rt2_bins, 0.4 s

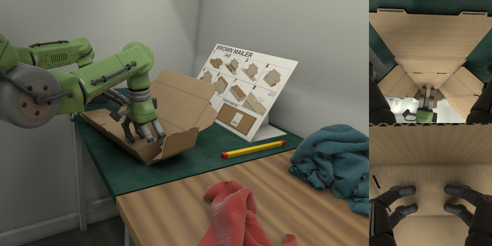R 490 -57 3, 14 0 -99, -3 100 0, 45, tips 18 -31 131, 18 30 130, -18 31 131, -18 -31 131. L 486 182 18, 2 -62 -78, 100 3 1, 126, tips 18 100 127, 18 -102 129, -18 -102 128, -18 103 128. Base. Camera 77 -632 371, 65 66 -38, 73 -67 9

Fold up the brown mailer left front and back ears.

0 128 128 128 128 128 128 136 128 127 128 128 129 128 128 128 128 128 128 128 128 128 130 123 128 128 0 128 117 137 128 139 134 128 128 128 128 129 127 128 128 128
